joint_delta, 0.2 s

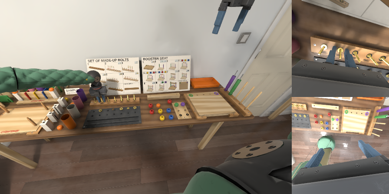R joints 21 119 0 116 124 -97 23, 490 -556 524, 0 0 -100, 0 -100 0, 110. L joints 96 21 -117 85 -81 65 -137, 849 20 28, 0 0 -100, -30 -95 0, 27. Torso joints 677. Base. Camera 139 -39 618, 69 -30 -66, -40 -92 0

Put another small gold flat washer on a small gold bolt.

R501501501499501499500500 L518512489536502494534500 T498 B500500500
